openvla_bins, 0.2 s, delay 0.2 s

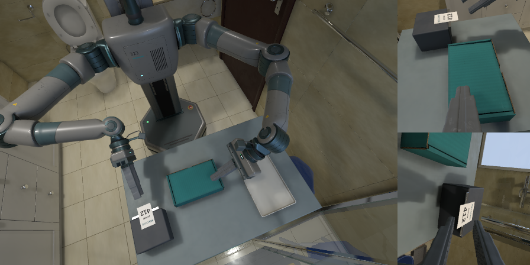R -220 223 678, 35 94 0, 12 -5 -99, 32. L 60 165 692, -62 57 54, -35 -82 46, 0. Base. Camera 797, -6 -47 -88

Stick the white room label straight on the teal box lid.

136 150 128 128 128 128 64 128 128 128 128 128 128 0 128 128 128
